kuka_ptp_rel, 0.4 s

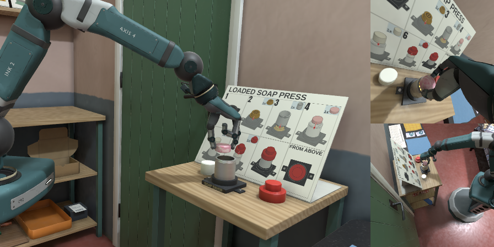R joints -13 19 96 28 0, 637 147 117, 0 0 -100, 97 22 -1, 24, tips 15 19 124, 15 72 125, 7 44 63. Torso joints 471. Camera 583 -729 324, -6 98 -17, 100 7 5

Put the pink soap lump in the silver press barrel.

PTP_REL {A1 0.47, A2 1.65, A3 -0.52, A4 -1.14, A5 0.15}
GRIP(8.8)
